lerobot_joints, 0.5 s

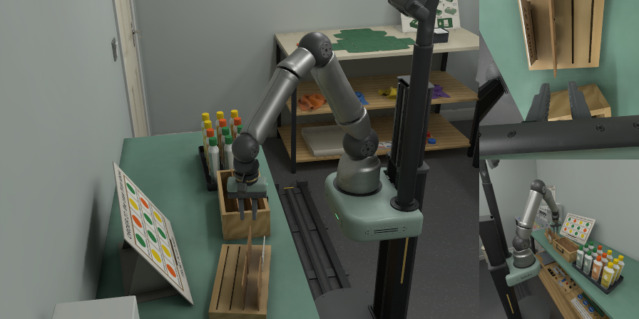R joints -9 22 24 111 -12 49 -41, 445 222 138, 0 0 -100, 99 -17 0, 24. Torso joints 503. Base. Camera 582 1543 1032, -8 -88 -47, -99 11 -4
{"j1.pos": -8.9, "j2.pos": 22.3, "j3.pos": 24.0, "j4.pos": 111.4, "j5.pos": -11.8, "j6.pos": 48.7, "j7.pos": -41.1, "grip.pos": 22, "t1.pos": 502.7, "forward.pos": 0.0, "left.pos": 0.0, "turn_left.pos": 0.0}

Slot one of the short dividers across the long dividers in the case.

{"j1.pos": -15.7, "j2.pos": 26.9, "j3.pos": 23.5, "j4.pos": 104.5, "j5.pos": -13.5, "j6.pos": 51.4, "j7.pos": -32.5, "grip.pos": 22, "t1.pos": 502.7, "forward.pos": 0.0, "left.pos": 0.0, "turn_left.pos": 0.0}
